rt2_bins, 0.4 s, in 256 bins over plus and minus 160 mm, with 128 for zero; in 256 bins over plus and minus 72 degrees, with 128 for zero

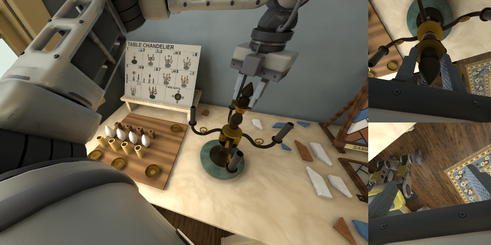R 251 -390 441, 0 0 -100, 0 -100 0, 110. L 437 87 326, 1 1 -100, -22 -98 -1, 37. Base. Head 36 44. Camera 106 49 510, 58 43 -69, 59 -80 0

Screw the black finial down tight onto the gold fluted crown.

0 128 128 128 128 128 128 0 128 128 128 128 128 207 169 128 128 128 128 128
